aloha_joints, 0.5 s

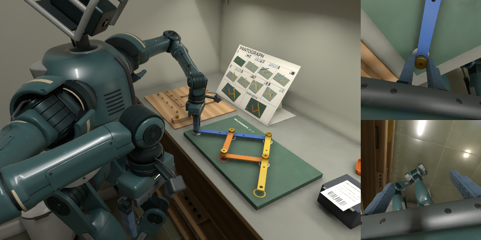R joints 126 81 -114 132 -78 95 -106, 311 -313 231, -1 0 -100, -38 -92 0, 110. L joints 81 77 -105 133 72 -74 55, 304 291 60, 0 0 -100, -7 -100 0, 24. Torso joints 400. Base. Camera 466 -663 676, -20 83 -52, 97 22 -3
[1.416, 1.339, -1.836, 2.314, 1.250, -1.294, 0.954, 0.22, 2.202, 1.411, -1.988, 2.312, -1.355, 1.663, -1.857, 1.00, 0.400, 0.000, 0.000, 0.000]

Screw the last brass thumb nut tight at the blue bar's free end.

[1.454, 1.344, -1.877, 2.315, 1.256, -1.279, -0.212, 0.00, 2.203, 1.410, -1.987, 2.312, -1.354, 1.663, -1.857, 1.00, 0.400, 0.000, 0.000, 0.000]
